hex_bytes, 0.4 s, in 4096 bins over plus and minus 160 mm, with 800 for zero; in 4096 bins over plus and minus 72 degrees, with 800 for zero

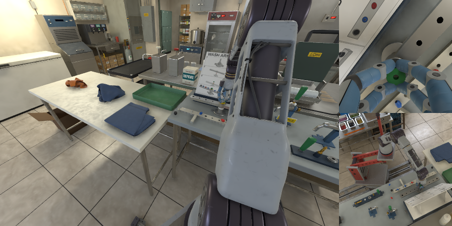R 347 405 681, 1 100 1, 21 1 -98, 0, tips 19 -7 145, 18 8 146, -18 7 145, -18 -5 144. Base. Head -31 37. Camera 1389, 0 60 80, 100 0 0

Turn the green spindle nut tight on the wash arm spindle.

7FF7FE80A80A7FD666FD480C7CD81580087B82E80087A82D8007AA821800800800800800
